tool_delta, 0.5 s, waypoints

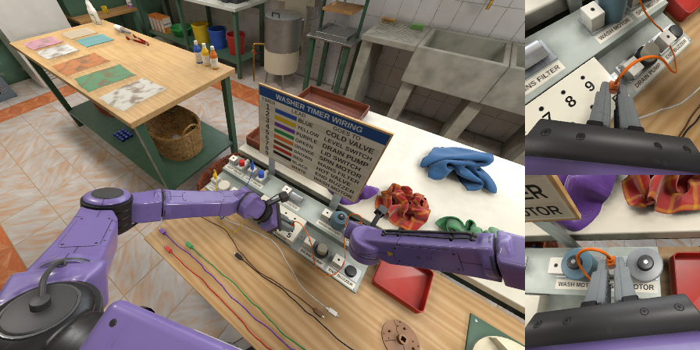R 320 681 355, 31 73 60, 89 0 -46, 12. L 92 711 377, 68 73 2, 4 0 -100, 12. Base. Camera 800, 0 76 65, 100 0 0

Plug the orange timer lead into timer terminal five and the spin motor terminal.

R483499521500500500488 L483500521500500500488 B500500500
